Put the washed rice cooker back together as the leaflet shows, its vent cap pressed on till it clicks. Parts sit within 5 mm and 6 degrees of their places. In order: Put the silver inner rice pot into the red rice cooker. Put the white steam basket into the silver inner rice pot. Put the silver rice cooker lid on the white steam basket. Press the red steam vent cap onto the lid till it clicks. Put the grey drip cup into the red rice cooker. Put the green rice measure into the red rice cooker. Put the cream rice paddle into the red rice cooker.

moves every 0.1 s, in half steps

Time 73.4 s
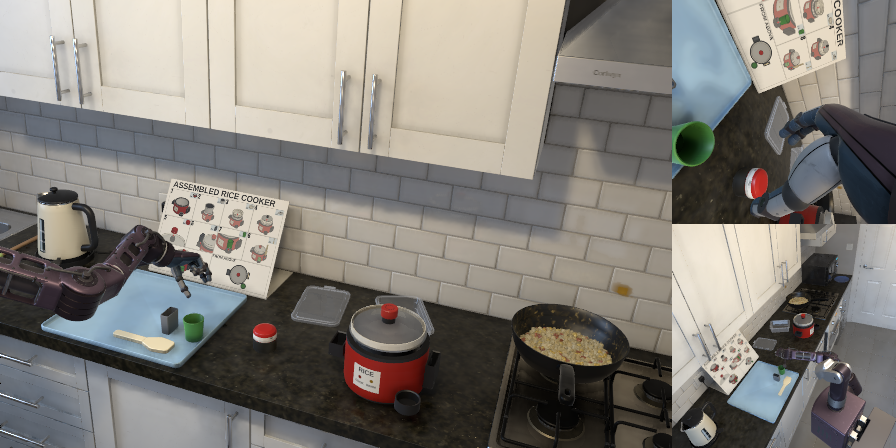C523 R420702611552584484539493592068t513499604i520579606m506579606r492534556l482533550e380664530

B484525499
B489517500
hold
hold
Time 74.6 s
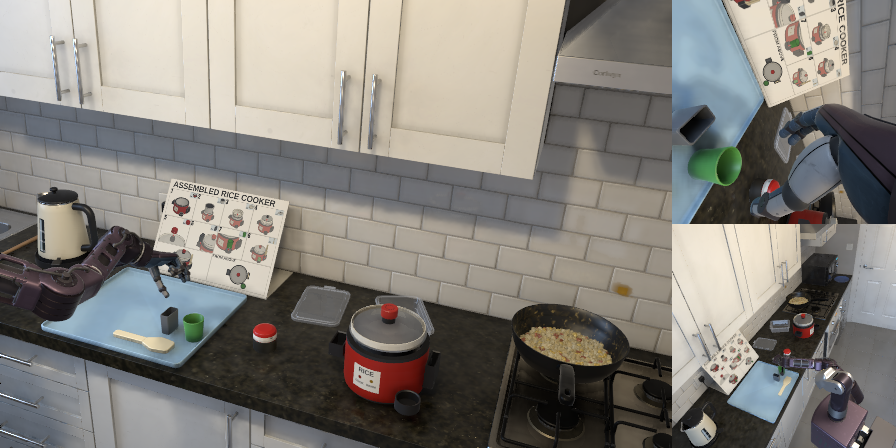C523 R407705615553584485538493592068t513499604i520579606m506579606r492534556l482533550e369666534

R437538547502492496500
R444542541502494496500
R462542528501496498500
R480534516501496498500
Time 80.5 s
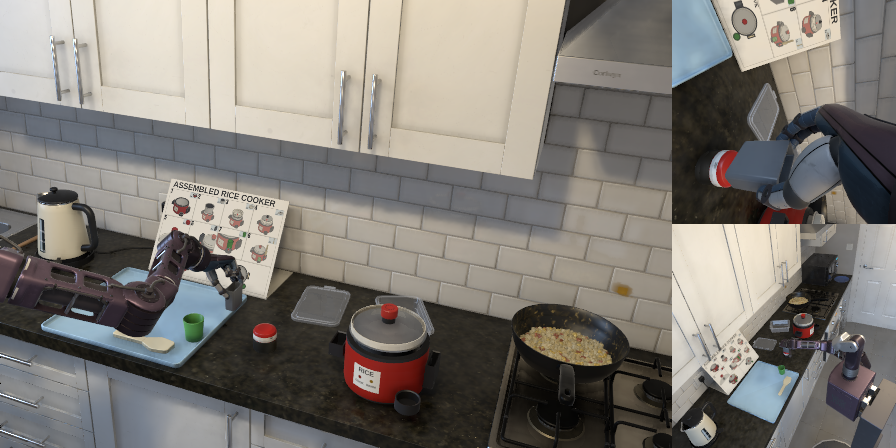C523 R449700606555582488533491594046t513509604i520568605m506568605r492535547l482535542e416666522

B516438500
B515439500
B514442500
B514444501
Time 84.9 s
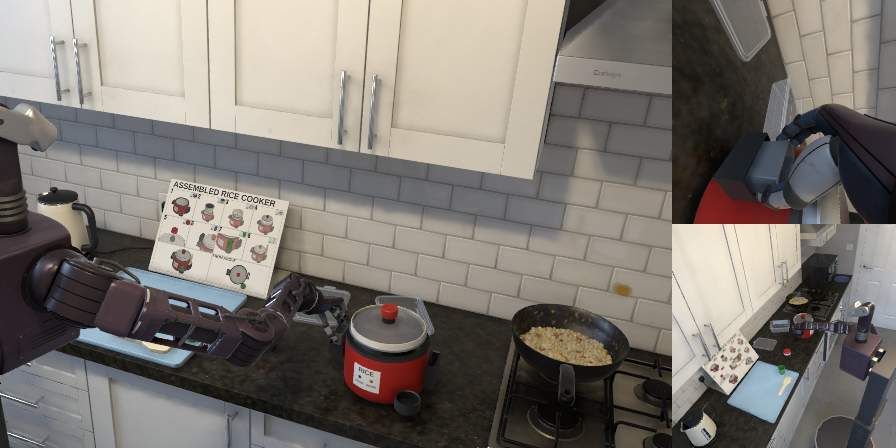C523 R514714589554583488533493594047t513509605i520568606m505569605r492536547l482535542e468669507

Rt500497500i500503500m500503500
Rt500495500i500505500m500505500
Rt500494500i500507500m500507500r500499504l500499503
Rt500496500m500504500r500499503
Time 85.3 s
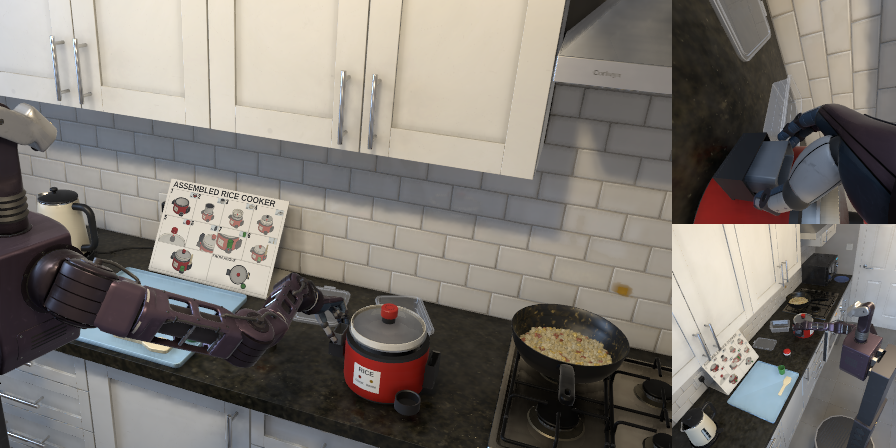C523 R514714589554583488533493594059t513503605i520574606m506575605r492535549l482534544e468669507

R496494500t500497500i500505500m500504500r500498506l501498505
R488476502r500500503l500499502
R476458505501500503500t500496500i500504500m500505500r500500503
R450462511506504511500r500500502l500500501
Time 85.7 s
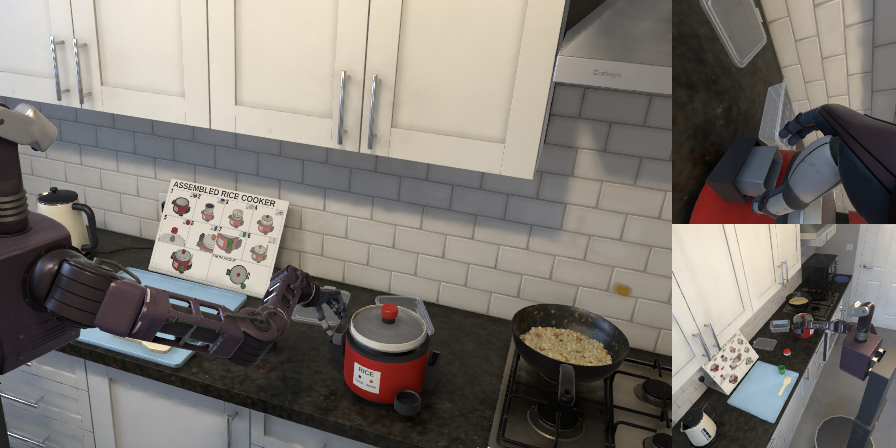C523 R511709589552584489533492594067t513500605i520579606m506579605r492535553l482533547e469668506

R422476519513506521500l501499502
R401490523517508527500r500500502e490514502
R394498525517510531500r500500501l500500501
R394502525519510532500l500500501
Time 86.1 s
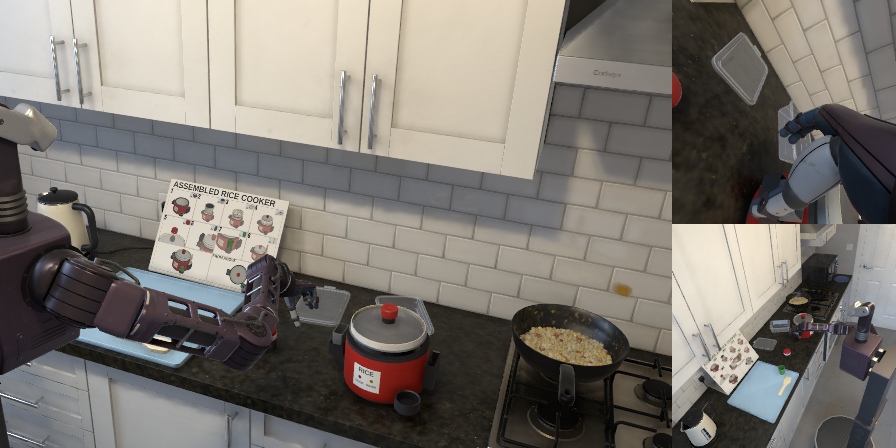C523 R490708595534594497541488591070t513498605i520580606m506581605r492534555l482532549e467671507

R391502526521510533500
R391502526521510533500l500500501
R392502524518510534500l500501501
R395504523518510534500
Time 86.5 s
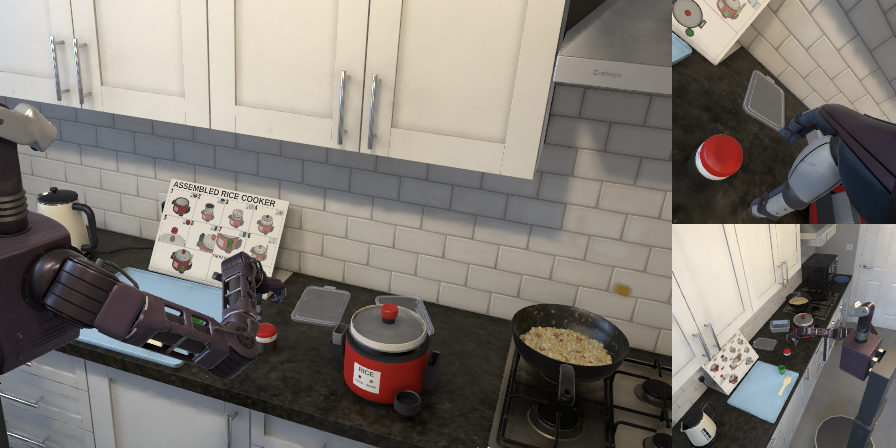C523 R467708600510599509550487585070t513498605i520580606m506581605r492534555l482533550e460678509

R394506525519510532500e462532512
R396506526519510532500e460530512
R394508525519508532500
R397510524521508533500
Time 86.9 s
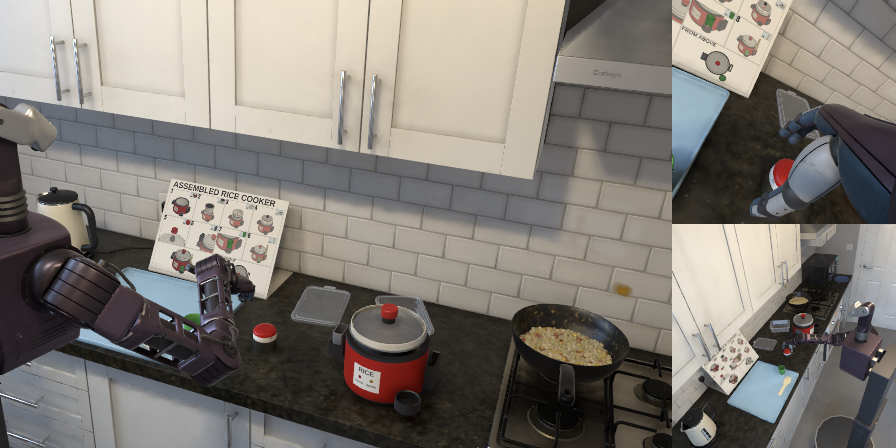C523 R445710606488597523559488580070t513498605i520580606m506581605r492534555l482533550e451685512

R399512524521510533500e454530507
R403516524519510532500e460522507
R415518523518508529500e457522504
R435522516514506523500e460524498
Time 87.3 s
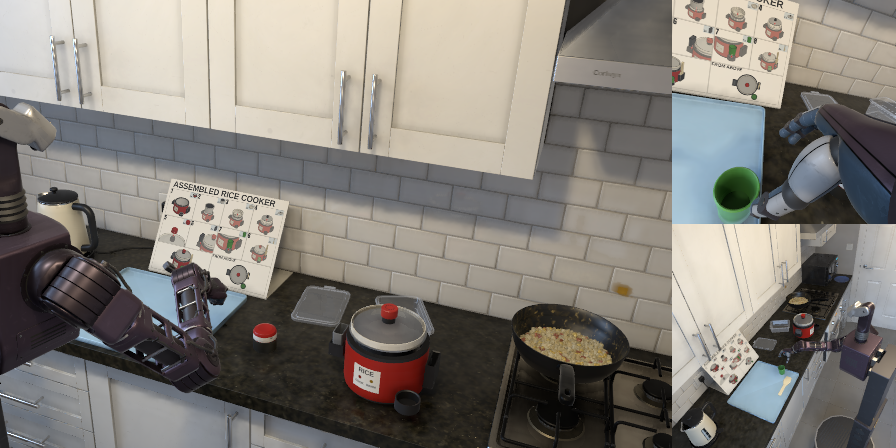C523 R425713612469588537567492574070t513498605i520580606m506581605r492534555l482533550e442690513

R457520510511506515500
R479514504505504509500
R493504501503500503500
hold
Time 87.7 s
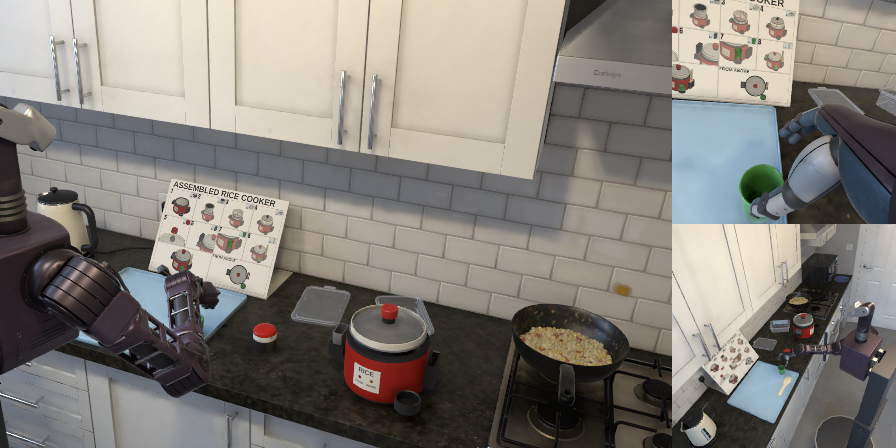C523 R421716613465584541569493572070t513498605i520580606m506581605r492534555l482533550e437693513

hold
hold
hold
R494522504
R491544507
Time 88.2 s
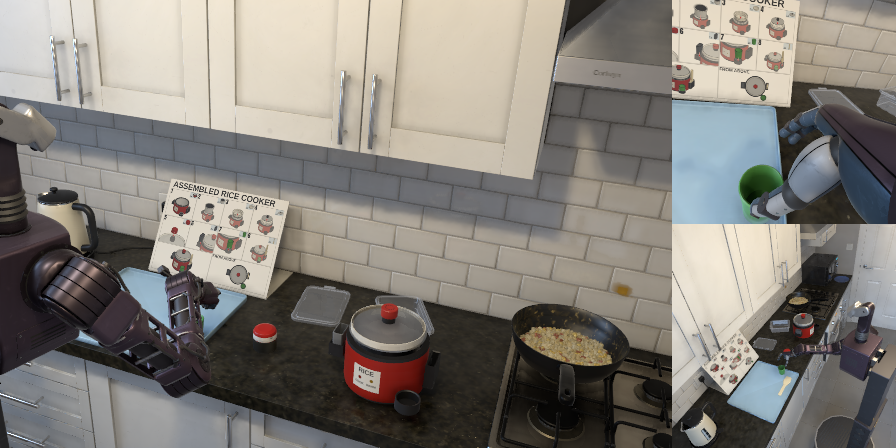C523 R421717613465584541568493573070t513498605i520580606m506581605r492534555l482533550e437693512

R490554509t500505501i500499500m500497500l500500499
R491550507t500504500i500497500m500495500l501500500
R491544507t500504500m500495500
R491536507i500497499m500496500
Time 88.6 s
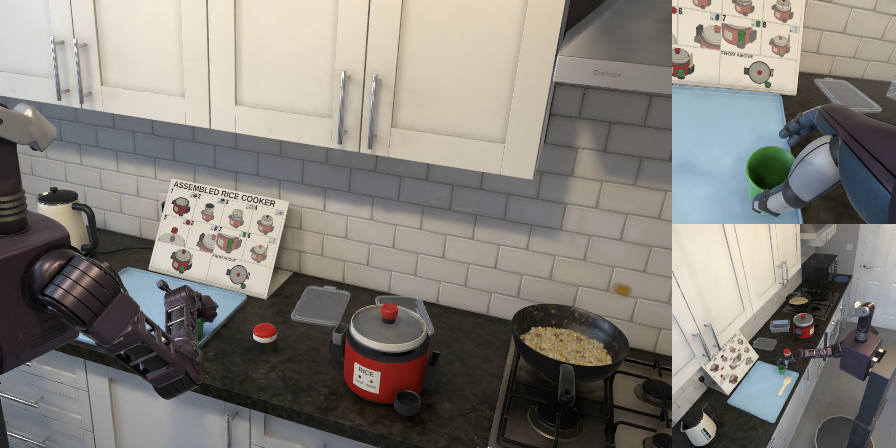C523 R420728615465584541568493573062t513502605i520578606m506577605r492534555l482533550e433695513

R494520504t500502500i500497500
R497508501t500504500i500499500m500497500
Rt500501500i500498500m500499500
Rt500503500i500497500m500498500l500500499
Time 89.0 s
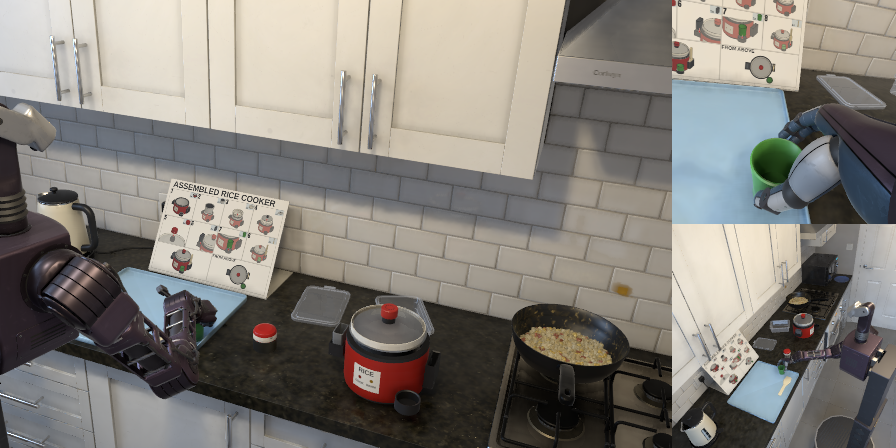C523 R419731615465584541568493573057t513505605i520575605m505574605r492534555l483533550e431695513

Rt500503500i500496500m500495500l499500500
Ri500495500
Rt500503500i500495500m500495500
Rt500499500i500495500m499500500
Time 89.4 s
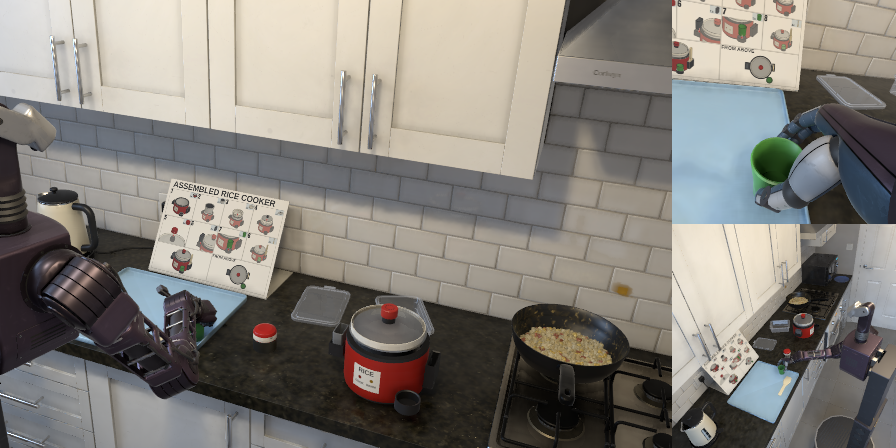C523 R419731615465584541568493573050t513507605i520570605m505569605r492534555l482533550e431695513

Ri500499500m500499500l501500500
Rt500507500i500498500m500497500l501500499
Rt500514499i499496500m500494499r500500498l501500498
Rt501517498i499494499m500493498
Rt501515498i499493499r500500498l500500498
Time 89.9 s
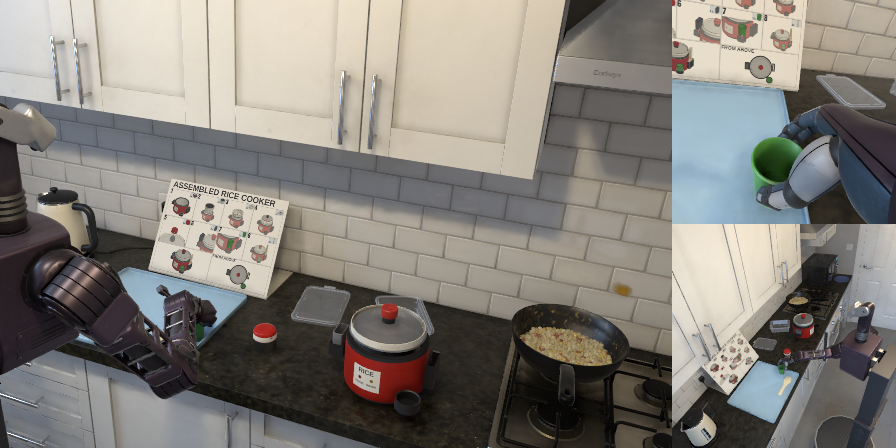C523 R419731615465584541568493573048t513509605i520569605m505569605r492534553l482533548e431695513

Rt501515498i499491499m500491498r500500498l500500498
Rr500500498
Rr500500498l501500498
R498496499r500500498
R498476499
R502454496498502499500r500500498l500500498e517492501
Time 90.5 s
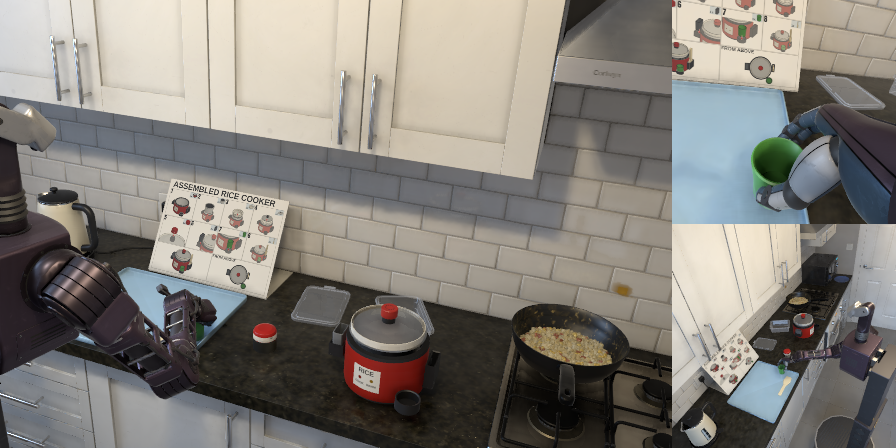C523 R419729615465584541568493573047t513508604i520568605m505568605r492534550l483533546e432695513

R519442475500510500500e526498485
R540444452500518500500
R556460430500520500500r499501498l500501499
R565474419500520500500
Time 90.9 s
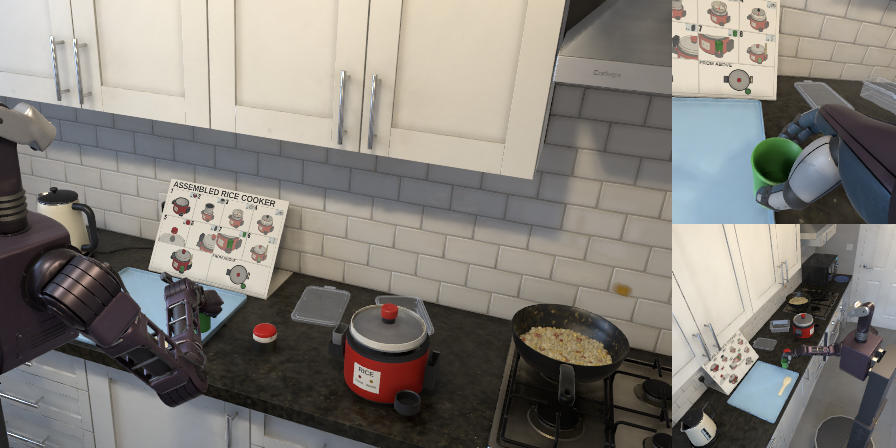C523 R427718607470584544576493565047t513508604i520568605m505568605r492534548l482533544e437696506

R571484415500520500500
R573488416500520500500e539506423
R569492418498520499500e538500425
R569494418498520499500e535496423
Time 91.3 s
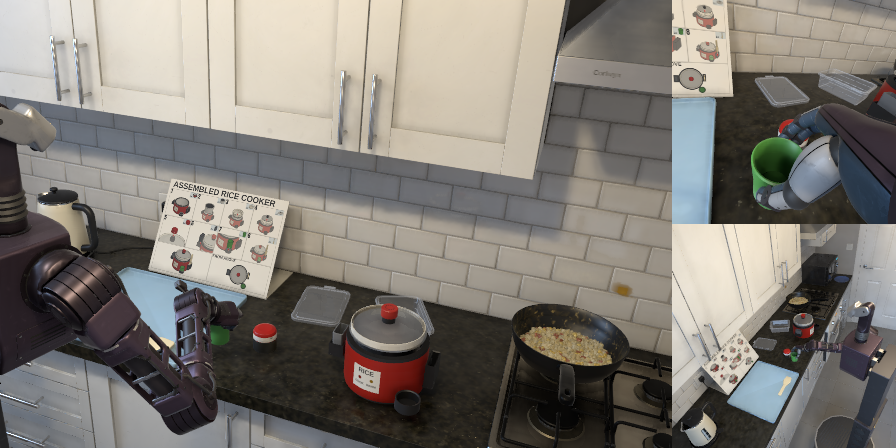C523 R442715589476584548584493553047t513508604i520568605m505568605r491535547l482534543e445698490

R572494417500518500500
R573494420500518500500
R574494423500520500500
R577494426498520499500e530478430
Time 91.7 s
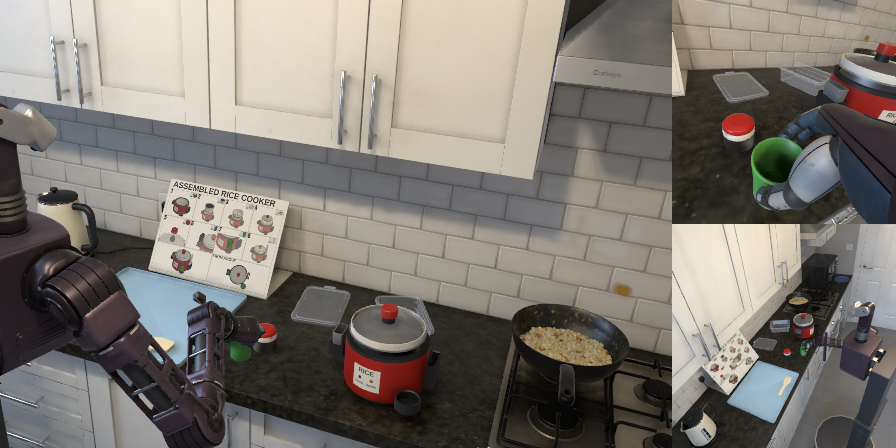C523 R458714572483584551591493541047t513508604i520568605m505568605r491535547l482534543e451696474

R581494432498520499500e531472433
R586494436500520500500e528468438
R588494441501520498500e525466445
R591494445498520499500
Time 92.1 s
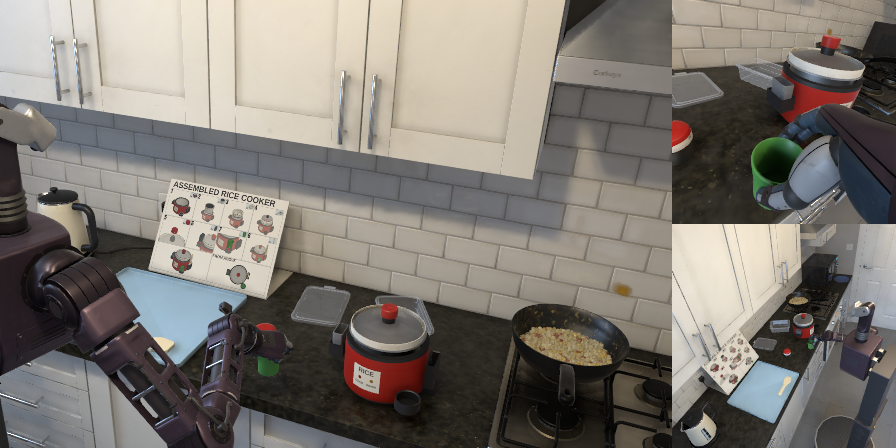C523 R477713558491584553596493528047t513508604i520568605m505568605r491535547l482534543e457689461

R592494452498518499500
R596494458500520500500
R600492464501520498500
R602492469501520498500
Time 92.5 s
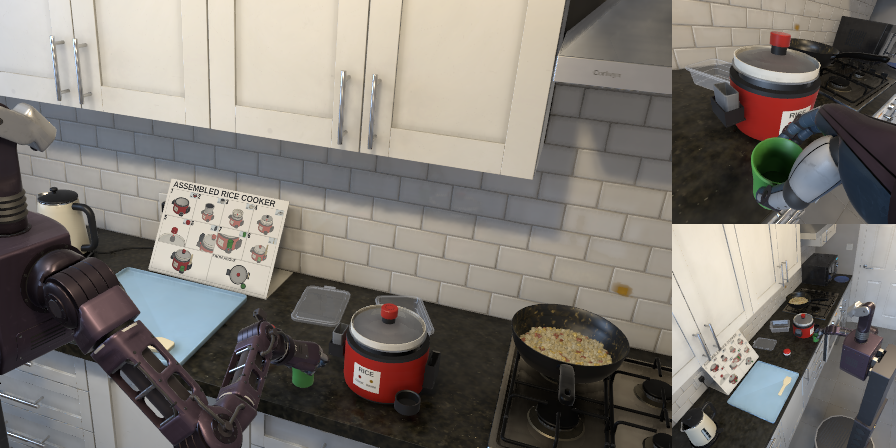C523 R498712549498584554599493514047t513508604i520568605m505568605r491535547l482534543e461683455

R603492476498520499500e526476506
R604492481498520499500e525478517
R604492485501520498500e523484527
R605494488501520498500
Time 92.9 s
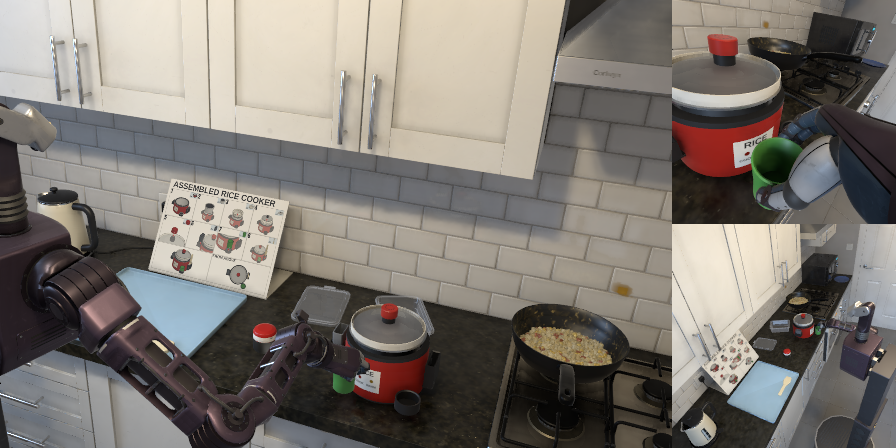C523 R521710544506584553600493500047t513508604i520568605m505568605r491535547l482534543e466679459

R603496492498520499500
R604496494498520499500
R601500497501520498500
R592504502501520498500
